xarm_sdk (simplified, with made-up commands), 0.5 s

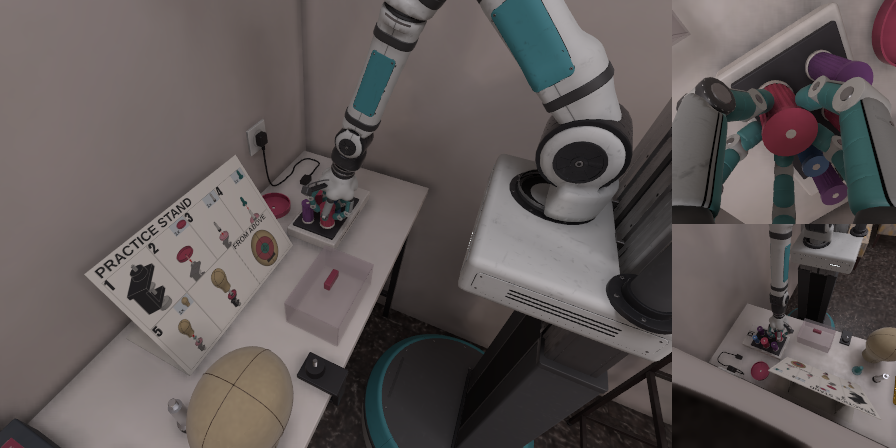R 524 -43 114, 25 -3 -97, 13 -99 6, 36, tips 0 -27 146, 27 -9 146, 16 22 146, -14 19 146, -23 -8 146. Base. Camera 204 607 772, 30 -65 -70, -90 -44 3
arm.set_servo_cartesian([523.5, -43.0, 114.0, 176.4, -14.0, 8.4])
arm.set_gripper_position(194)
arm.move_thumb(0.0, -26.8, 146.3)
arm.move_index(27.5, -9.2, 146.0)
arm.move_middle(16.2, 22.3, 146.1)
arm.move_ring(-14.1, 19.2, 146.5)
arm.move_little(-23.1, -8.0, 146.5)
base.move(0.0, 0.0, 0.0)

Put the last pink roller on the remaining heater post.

arm.set_servo_cartesian([522.5, -42.2, 101.2, 176.3, -14.0, 8.4])
arm.set_gripper_position(115)
arm.move_thumb(0.0, -16.7, 141.7)
arm.move_index(13.5, -4.2, 139.5)
arm.move_middle(7.8, 10.0, 140.1)
arm.move_ring(-5.6, 6.6, 139.5)
arm.move_little(-9.2, -4.4, 139.4)
base.move(-0.2, 0.0, 0.0)
